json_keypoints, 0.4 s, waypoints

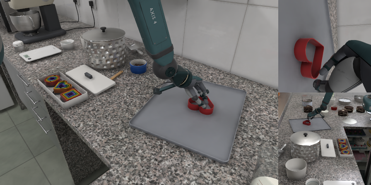R 694 -150 55, 29 -55 -78, 88 47 0, 5, tips 16 31 123, 16 59 124, 7 44 69. Base. Camera 190 -519 498, 43 71 -56, 84 -53 -3
{"arm": {"points": [658.4, -83.2, 148.2, 682.6, -155.5, 54.6, 704.7, -143.7, 54.6], "thumb": [15.6, 31.4, 123.1], "index": [15.8, 59.2, 124.0], "middle": [6.7, 43.8, 68.8]}, "base": [0.0, 0.0, 0.000]}

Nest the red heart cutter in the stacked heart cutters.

{"arm": {"points": [658.6, -82.3, 118.8, 683.6, -155.7, 26.3, 705.6, -143.7, 26.2], "thumb": [15.5, 31.5, 123.1], "index": [15.5, 59.3, 123.9], "middle": [6.6, 43.7, 68.6]}}
